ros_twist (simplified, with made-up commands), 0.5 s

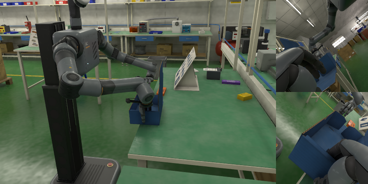R 465 -168 814, 0 0 -100, -12 99 0, 15, tips 17 33 123, 25 65 125, 6 64 125, -14 63 120. L 397 295 810, 0 -70 -71, 1 71 -70, 44, tips 16 -17 124, 26 -77 125, 6 -77 125, -15 -77 121. Base. Camera 666 -1320 1413, -18 92 -35, 98 19 -2

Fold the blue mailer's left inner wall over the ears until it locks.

right_twist: {linear: {x: -0.004, y: 0.052, z: 0.157}, angular: {x: 0.08, y: 0.00, z: -0.02}}
right_gripper: {position: 0.052}
right_thumb: {thumb_x: 0.000, thumb_y: -0.028, thumb_z: 0.000}
right_index: {index_x: 0.002, index_y: 0.019, index_z: 0.000}
right_middle: {middle_x: 0.000, middle_y: 0.025, middle_z: -0.001}
right_ring: {ring_x: -0.001, ring_y: 0.027, ring_z: 0.002}
left_twist: {linear: {x: 0.000, y: 0.000, z: 0.000}, angular: {x: 0.00, y: 0.00, z: 0.00}}
left_gripper: {position: 0.044}
left_thumb: {thumb_x: 0.000, thumb_y: 0.000, thumb_z: 0.000}
left_index: {index_x: 0.000, index_y: 0.000, index_z: 0.000}
left_middle: {middle_x: 0.000, middle_y: 0.000, middle_z: 0.000}
left_ring: {ring_x: 0.000, ring_y: 0.000, ring_z: 0.000}
cmd_vel: {linear: {x: 0.000, y: 0.000}, angular: {z: 0.000}}
